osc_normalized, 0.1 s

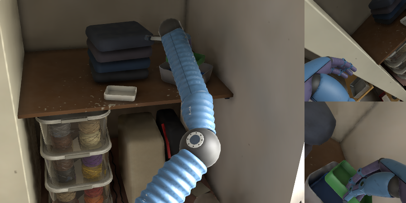R 776 -754 117, 26 -18 -95, 74 -59 32, 0, tips 15 32 144, 23 47 143, 6 46 142, -10 46 138. L 436 -48 267, 0 0 -100, -100 0 0, 116, tips 15 27 139, 23 -111 142, 6 -111 142, -10 -112 137. Camera -666 -278 718, 86 -22 -47, -24 -97 2

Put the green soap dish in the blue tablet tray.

[-0.001, -0.001, 0.000, 0.000, 0.000, 0.000, 1.00, 0.000, 0.000, 0.000, 0.000, 0.000, 0.000, 0.001, -0.007, -0.003, 0.000, 0.000, 0.000, 0.000, -0.001, 0.000, 0.000, 0.000, 0.000, -1.00, 0.000, 0.000, 0.000, 0.000, 0.000, 0.000, 0.000, 0.000, 0.000, 0.000, 0.000, 0.000]
